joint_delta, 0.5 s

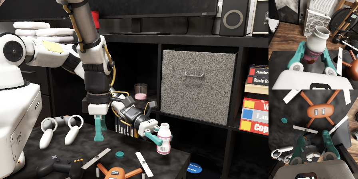R joints -9 30 31 124 -28 33 -104, 328 29 185, 0 0 -100, -26 -97 0, 48. L joints 50 95 49 85 44 36 34, 546 87 102, 46 -86 -22, -88 -48 5, 39. Torso joints 295. Camera 282 -530 462, 24 93 -27, 97 -25 1

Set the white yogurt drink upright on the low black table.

L405583463343464590516461
